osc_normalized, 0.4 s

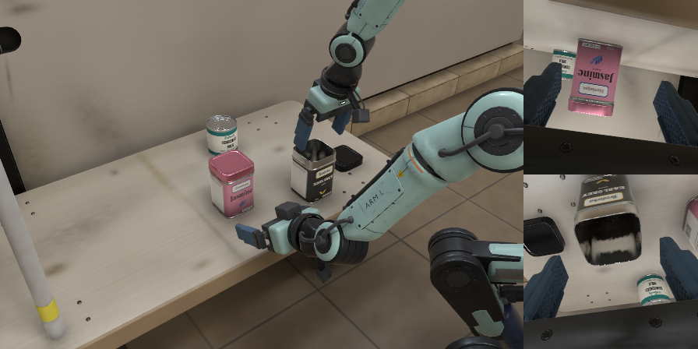R 418 -376 409, 19 -20 -96, 71 71 0, 94. L 505 -196 314, 63 -63 -45, 71 70 0, 94. Camera 399 497 942, 13 -79 -59, -99 -16 0

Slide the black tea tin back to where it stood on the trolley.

[0.032, -0.032, -0.230, 0.000, 0.000, 0.000, -1.00, 0.000, -0.001, 0.000, 0.000, 0.000, 0.000, -1.00]
